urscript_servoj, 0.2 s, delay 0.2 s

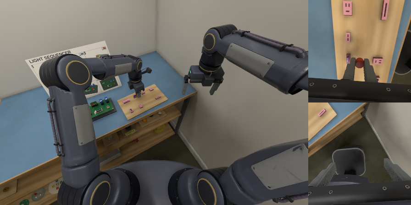R joints -9 9 10 95 -21 83 22, 403 -191 251, 0 0 -100, 0 -100 0, 110. L joints -13 47 3 78 -24 63 -33, 550 95 66, 0 0 -100, -87 -49 0, 18. Torso joints 446. Camera 47 -1 651, 60 0 -80, -1 -100 0
servoj([-0.1542, 0.1636, 0.1694, 1.6551, -0.3606, 1.4496, 0.3897]) # right
rq_move(0) # right
servoj([-0.2338, 0.8248, 0.0469, 1.3540, -0.4199, 1.0929, -0.5740]) # left
rq_move(214) # left
set_torso([0.446])

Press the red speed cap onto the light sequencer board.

servoj([-0.0782, 0.6086, 0.0326, 1.5593, -0.4241, 1.0529, -0.7272]) # left
rq_move(254) # left
